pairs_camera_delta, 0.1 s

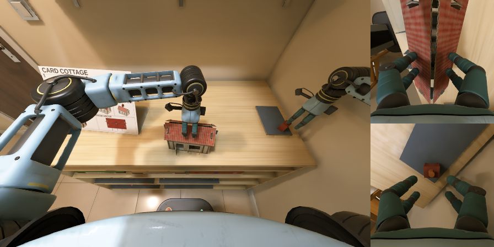R 519 -15 569, 0 59 81, 81 -47 34, 54, tips 19 -35 131, 19 35 131, -19 35 132, -19 -35 131. L 21 16 519, 0 59 81, 12 -80 58, 57, tips 18 38 131, 19 -35 131, -19 -36 131, -19 37 131. Base. Head 0 54. Camera 552, 0 -59 -81

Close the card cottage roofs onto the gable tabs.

R: position x=+0 y=+0 z=+0 thumb thumb_x=+0 thumb_y=+0 thumb_z=+0 index index_x=+0 index_y=+0 index_z=+0 middle middle_x=+0 middle_y=+0 middle_z=+0 ring ring_x=+0 ring_y=+0 ring_z=+0 | L: position x=-1 y=+4 z=+5 rotation rx=+0.0 ry=-0.1 rz=+0.1 grip=-2 thumb thumb_x=+0 thumb_y=-1 thumb_z=+0 index index_x=+0 index_y=+1 index_z=+0 middle middle_x=+0 middle_y=+2 middle_z=+0 ring ring_x=+0 ring_y=-1 ring_z=+0 | base forward=+0 left=+0 turn_left=+0.0
